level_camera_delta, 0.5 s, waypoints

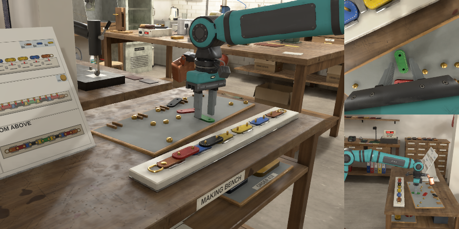R 100 303 928, 0 100 0, -78 0 -62, 40. Camera 333, 1 32 95, 100 -2 0

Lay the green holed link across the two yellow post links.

R500507500
